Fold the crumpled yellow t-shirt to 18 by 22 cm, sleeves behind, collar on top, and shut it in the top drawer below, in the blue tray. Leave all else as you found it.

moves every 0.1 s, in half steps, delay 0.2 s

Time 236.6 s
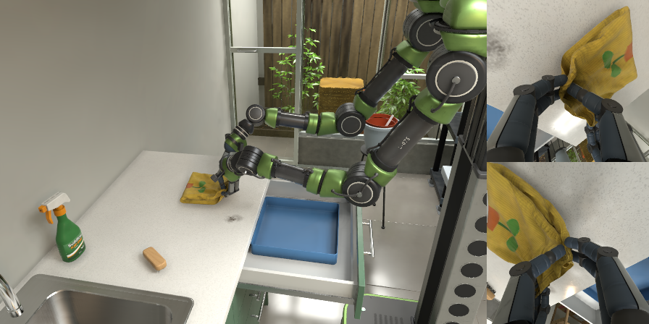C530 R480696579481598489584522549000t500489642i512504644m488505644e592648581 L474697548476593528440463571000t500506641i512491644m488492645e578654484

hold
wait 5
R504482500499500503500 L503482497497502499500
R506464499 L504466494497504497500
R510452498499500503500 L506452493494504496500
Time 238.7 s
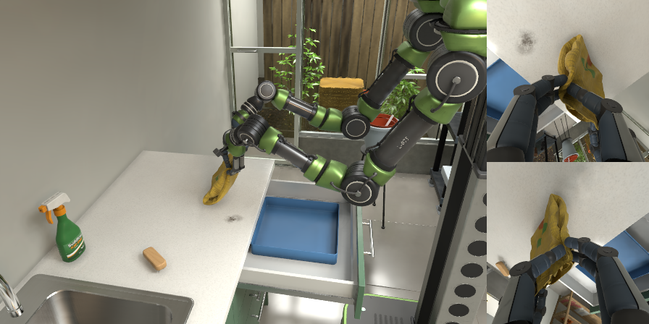C530 R488671577478597487583526549000t500489642i512504644m488504644e596651581 L481671543481595524441469575000t500506641i512491645m488492645e577653484

R543466484 L543464484
R545468484 L547470483
R548472485 L547472483
R548478485 L548478485
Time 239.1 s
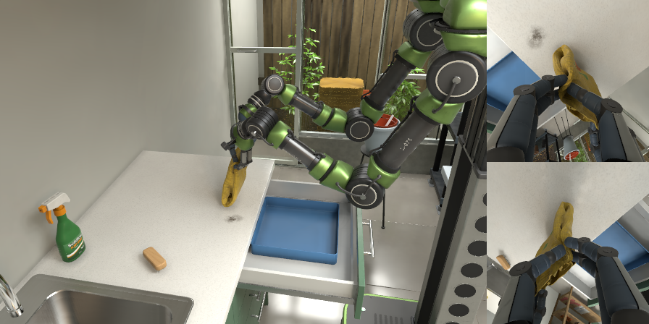C530 R495665574478597487583526549000t500489642i512504644m488504644e599653580 L488665540481595524441469575000t500506641i512491645m488492645e580655483

R548482485 L549482486
R549488486 L550488488
R550490488 L550490488
R551494487 L550494488
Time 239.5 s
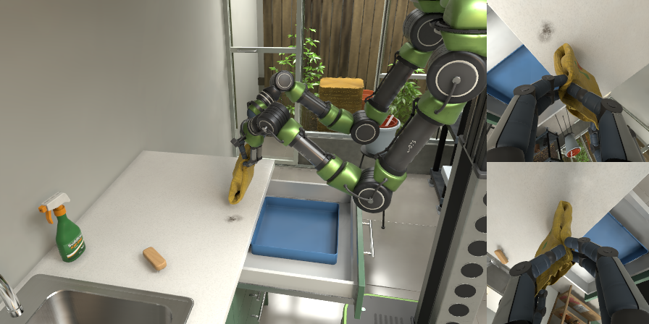C530 R503661571478597487583526549000t500489642i512504644m488504644e604655578 L496661538481595524441469575000t500506641i512491645m488492645e585657481

R550496488 L550494488
R548498489 L547498487
R544500491 L543498489
R542502492 L542504490
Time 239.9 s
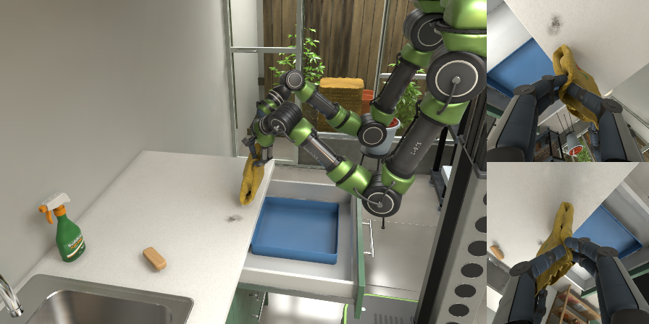C530 R511660569478597487583526549000t500489642i512504644m488504644e610658577 L505660536481595524441469575000t500506641i512491645m488492645e591659479

R538504491 L538506491
R533508491 L534510493
R530512493 L530510493
R526514495 L526514495
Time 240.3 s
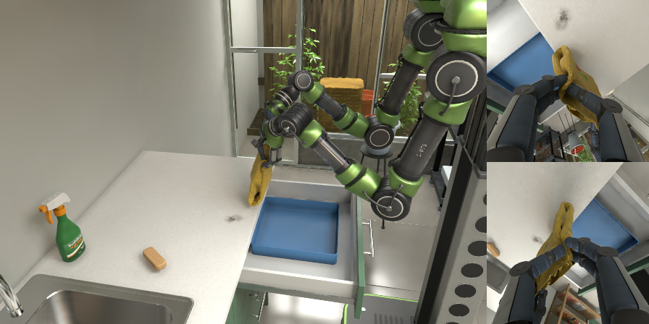C530 R518661568478597487583526549000t500489642i512504644m488504644e616660576 L511661534481595524441469575000t500506641i512491645m488492645e597661476

R522518494 L522516494
R518522496 L518522496
R514524496 L514524496
R510528498 L512528497
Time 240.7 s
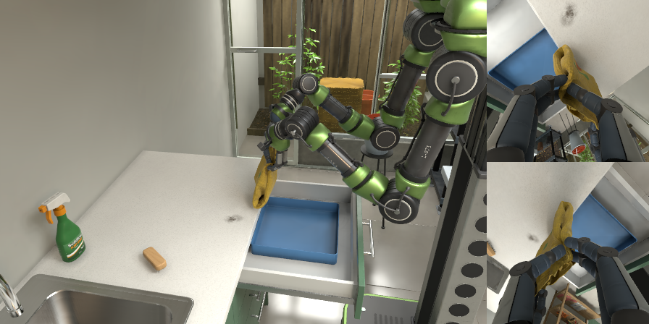C530 R522664567478597487583526549000t500489642i512504644m488504644e621661576 L516664533481595524441470575000t500506641i512491645m488492645e601662474

R508530498 L508530498
R506532499 L505532497
R506532499 L504532498m500520490
R504532500 L504532498
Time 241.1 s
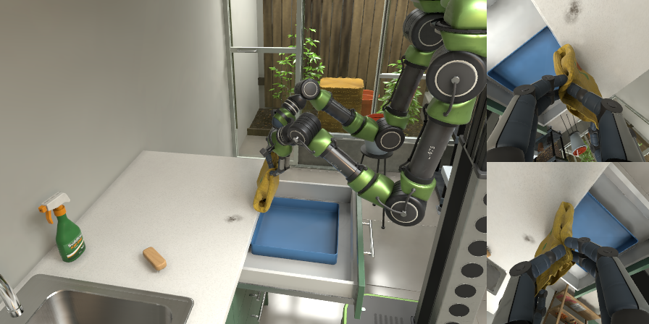C530 R524669566478597487583525549000t500489642i512504644m488504644e625662575 L517669533481595524441470575000t500506641i512491645m488492645e605663472

R504532498 L504532498
R504534498 L505534497
R504532498501500502500 L505532497
R504520500 L504522498
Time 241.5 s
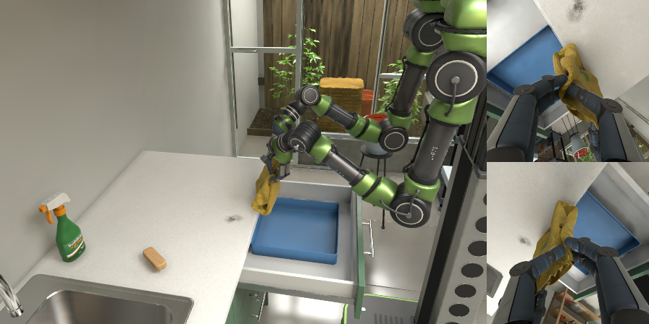C530 R524675566478597487584525549000t500489642i512504644m488504644e628663575 L517675532481595524441470575000t500506641i512491645m488492645e608663471

R504510500 L502508499501500502500
hold
hold
hold
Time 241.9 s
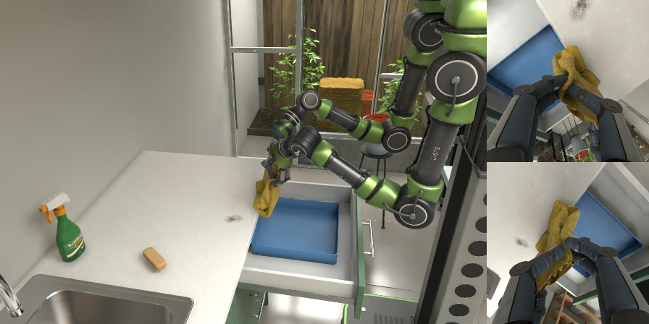C530 R524678566477597487583526549000t500489642i512504644m488504644e631663575 L518678532481595524441469575000t500506641i512491645m488492645e610663470

R504478498 L506480499
R507458497 L508460498
R510444498 L511446499
R512442497 L512442497
R512442497 L512442497
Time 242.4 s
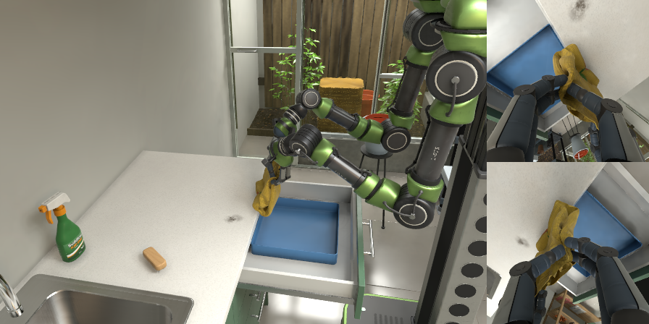C530 R525676566477597488583526549000t500489642i512504644m488504644e630663575 L518676532481595524441469575000t500506641i512491645m488492645e610663470

R512444497 L512442497
R510452498 L510452498
R508462498 L508462498
R506468499 L506468499
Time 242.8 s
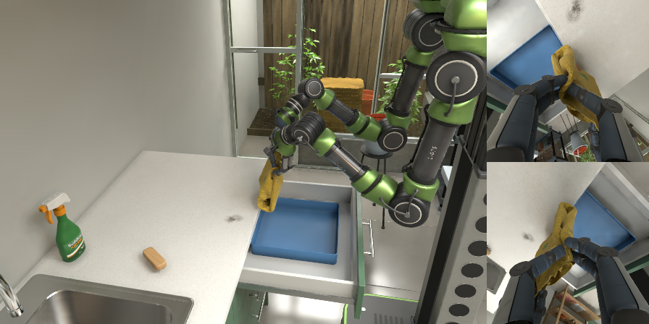C530 R526666566477597488583526549000t500489642i512504644m488504644e627662575 L520666532480595524441469575000t500506641i512491645m488492645e607663471

R506470499 L506472499
R505472497 L506472499
R505474497 L506474499
R504482498 L504480498
